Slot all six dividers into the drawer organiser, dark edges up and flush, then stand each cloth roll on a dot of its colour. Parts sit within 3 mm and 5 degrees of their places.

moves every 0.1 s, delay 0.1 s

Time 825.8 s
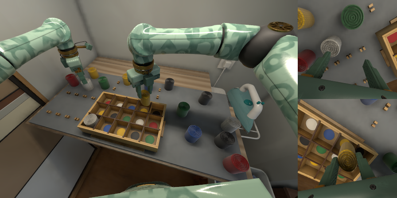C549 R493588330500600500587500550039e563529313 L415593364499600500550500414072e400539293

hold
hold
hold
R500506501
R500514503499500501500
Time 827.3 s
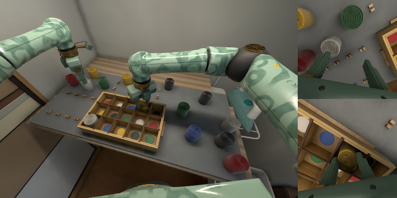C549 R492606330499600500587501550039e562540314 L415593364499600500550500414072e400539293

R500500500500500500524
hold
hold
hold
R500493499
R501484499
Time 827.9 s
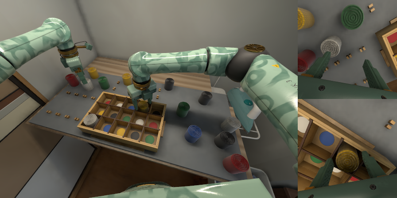C549 R492605330499600500587501550063e562540314 L415593364499600500550500414072e400539293

R512481502
R531487506
R545493509500500500503e539500495
R550497510
R550499510
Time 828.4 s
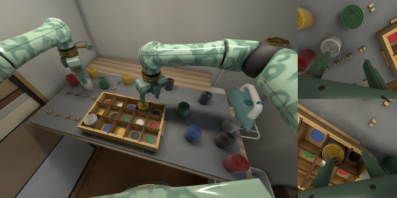C549 R506599333499600500586501550066e578537311 L415593364499600500550500414072e400539293

R550500510
R550500510500500499504
R551500510
R550500510
R550500510
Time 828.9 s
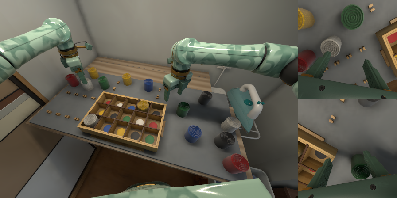C549 R534599339499600500586501550070e599538303 L415593364499600500550500414072e400539293

R550499510
R550499510
R550500510500500499503
R550500510
R544500509
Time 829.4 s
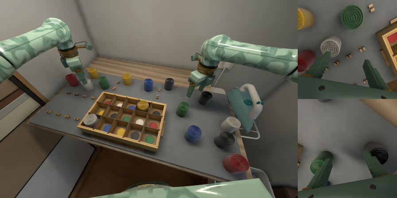C549 R561599344500600500586500550073e613539292 L415593364499600500550500414072e400539293

R533499507
R520499504
R508500501
hold
hold
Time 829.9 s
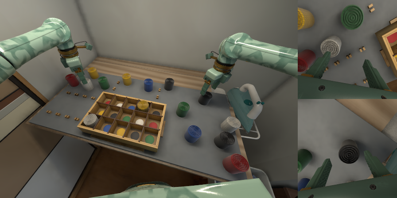C549 R574599347500600500586500550073e616540289 L415593364499600500550500414072e400539293

hold
hold
R502507499
R504515499
R504517499
R502514499
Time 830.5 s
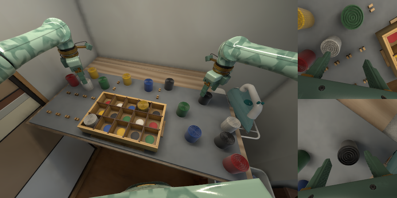C549 R575602347500600500586500550073e617541289 L415593364499600500550500414072e400539293

R500509500
R499505500
R499502499
R500500499
hold
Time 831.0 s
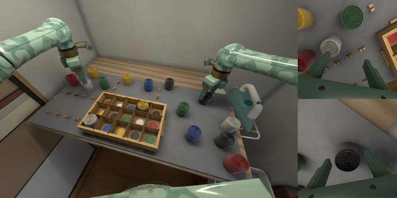C549 R575607347500600500586500550073e616543288 L415593364499600500550500414072e400539293

R500499500500500500463
hold
hold
R500500499
hold
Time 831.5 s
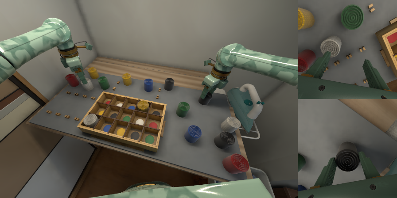C549 R575607347500600500586500550048e616543289 L415593364499600500550500414072e400539293

hold
hold
hold
hold
R499489499
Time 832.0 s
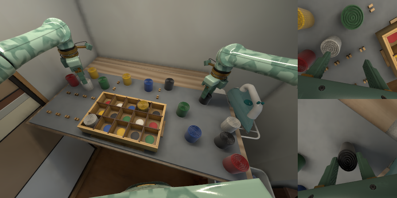C549 R575607347500600500586500550040e616543289 L415593364499600500550500414072e400539293

R496478498500500500495
R486468495
R474464491
R463469488
R455478486
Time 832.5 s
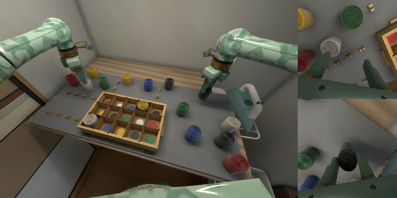C549 R565592343500600501587500550039e614536291 L415593364499600500550500414072e400539293

R451486484
R451491484
R451496483
R450498483
R450499484
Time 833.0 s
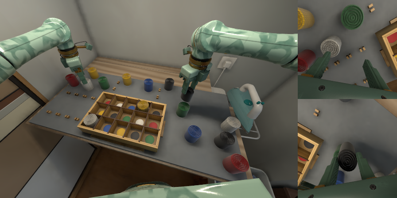C549 R538588335500600500587500550039e601531301 L415593364499600500550500414072e400539293

R450499484
R450500483
R452500483
R461499487
R473499491
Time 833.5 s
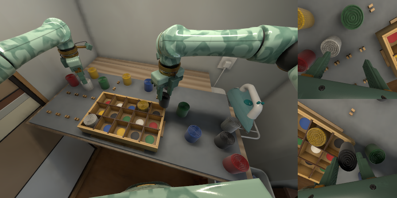C549 R512588327500600500586500550039e582528310 L415593364499600500550500414072e400539293

R486499495
hold
hold
hold
R501507499499500500500
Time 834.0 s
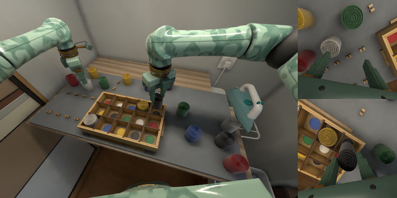C549 R508588326500600500586500550039e579528311 L415593364499600500550500414072e400539293

R501515499
R501521500500500501500
R500526500
R500527499
R500525499
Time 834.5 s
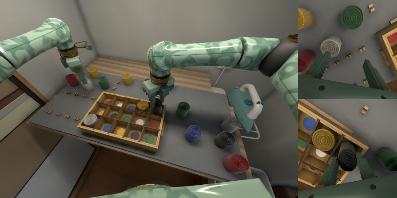C549 R509600326499600499586501550039e579536311 L415593364499600500550500414072e400539293

R500517499
R500509499
R500504500
R500502500
hold
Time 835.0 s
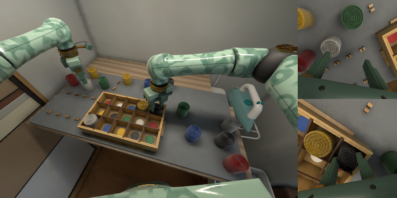C549 R509605326499600499586501550039e579539311 L415593364499600500550500414072e400539293

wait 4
R501499499
hold
R500499499
hold
hold
R500500500500500500524
hold
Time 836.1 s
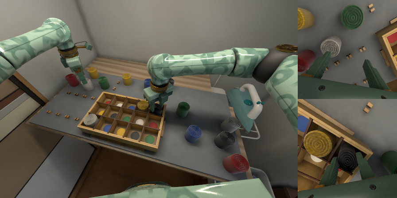C549 R509605326499600499586501550039e579540311 L415593364499600500550500414072e400539293

hold
R500499499
R500497499
R501489500
R502481505
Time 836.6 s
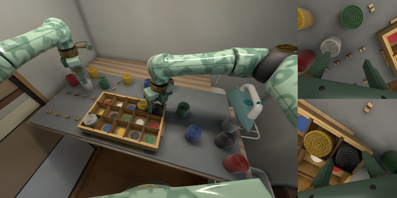C549 R509604326499600499586501550063e579538311 L415593364499600500550500414072e400539293

R509484521500500500503e504495499
R516491539500500499505e504503499
R520497547
R521499549500500500504
R521500549501500500500
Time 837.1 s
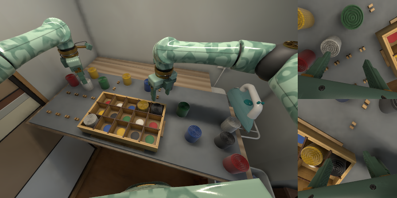C549 R516598343500600499586501550072e580538311 L415593364499600500550500414072e400539292

R520500549
R520500549
R519499548
R515500539
R511500527
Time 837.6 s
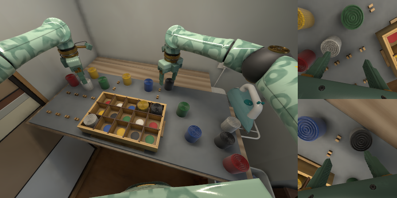C549 R527598369499600498587501550072e570541313 L415593364499600500550500414072e400539293

R506500514502500499500
hold
hold
hold
R503501501
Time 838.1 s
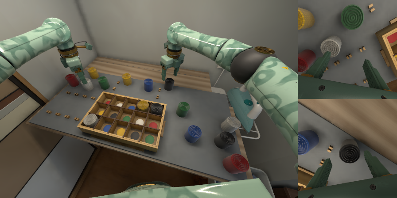C549 R529599374500600500586500550072e567542313 L415593364499600500550500414072e400539293

R505503501
R504508500
R502512500501500500500
R501514500
R500513499
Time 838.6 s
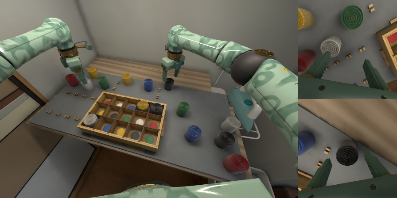C549 R530603375500600501586499550072e568544313 L415593364499600500550500414072e400539293

R500510499
R500506499
hold
R500500500
R500499500500500500464
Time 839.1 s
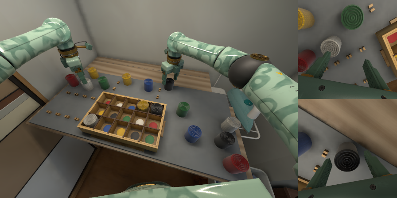C549 R530607375500600501587499550072e568546313 L415593364499600500550500414072e400539293

hold
hold
hold
R500500499
hold
